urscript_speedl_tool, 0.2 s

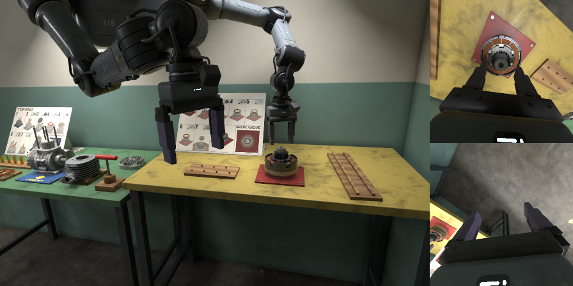R -42 156 480, 4 100 0, -79 3 -62, 94. L 228 293 959, 2 100 -1, -100 2 -8, 59. Base. Camera 431, -1 29 96, 100 4 0

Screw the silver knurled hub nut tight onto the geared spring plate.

speedl(in_tool([0.000, 0.000, 0.000, 0.00, 0.00, 0.00]), a=5) # right
rq_move(0) # right
speedl(in_tool([-0.013, 0.020, -0.134, 0.35, 0.21, -0.01]), a=5) # left
rq_move(94) # left
set_base([0.000, 0.000, 0.00])
